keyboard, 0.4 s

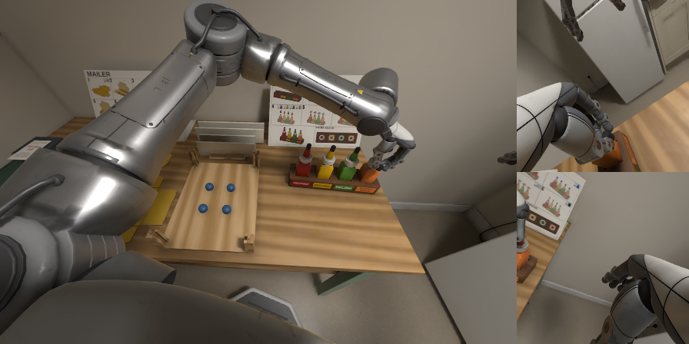R 571 286 233, 0 100 0, 33 0 94, 104, tips 9 -10 133, 25 112 135, 6 113 135, -11 113 131. L 363 372 357, 0 100 -1, -100 0 4, 4, tips 17 -40 134, 26 -64 136, 7 -57 135, -11 -47 60. Base. Camera 533, 0 75 66, 100 0 0

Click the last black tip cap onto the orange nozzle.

L> d19 r44 w40 q2 x4 thumb 0 -4 -3 index 0 2 -1
